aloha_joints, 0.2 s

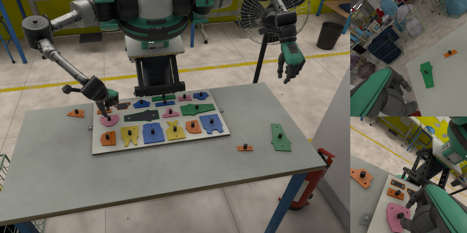R joints 99 58 -105 98 117 -96 -126, 397 -253 53, 1 0 -100, -96 27 -1, 11, tips 15 29 124, 15 66 125, 7 44 67, -10 41 60, -22 41 54. L joints 73 102 -63 116 81 -54 25, 468 448 174, 0 0 -100, -100 -8 0, 12, tips 15 -27 125, 15 -66 126, 7 -43 74, -10 -40 66, -21 -39 59. Torso joints 198. Base. Camera 1261 -135 783, -72 14 -68, 19 98 0
[1.282, 1.772, -1.092, 2.017, 1.408, -0.946, 0.433, 0.13, 0.015, -0.027, 0.125, 0.015, -0.066, 0.126, 0.007, -0.043, 0.074, -0.010, -0.040, 0.066, -0.021, -0.039, 0.059, 1.733, 1.004, -1.825, 1.711, 2.047, -1.678, -2.201, 0.12, 0.015, 0.029, 0.124, 0.015, 0.066, 0.125, 0.007, 0.044, 0.067, -0.010, 0.041, 0.060, -0.022, 0.041, 0.054, 0.198, 0.000, 0.000, 0.000]

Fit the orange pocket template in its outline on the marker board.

[1.283, 1.773, -1.091, 2.019, 1.407, -0.947, 0.434, 0.13, 0.015, -0.027, 0.125, 0.015, -0.066, 0.126, 0.007, -0.044, 0.074, -0.010, -0.040, 0.066, -0.021, -0.039, 0.059, 1.722, 1.128, -1.801, 1.755, 2.093, -1.597, -2.042, 0.12, 0.015, 0.029, 0.124, 0.014, 0.066, 0.125, 0.006, 0.043, 0.069, -0.010, 0.041, 0.064, -0.021, 0.040, 0.057, 0.198, 0.000, 0.000, 0.000]
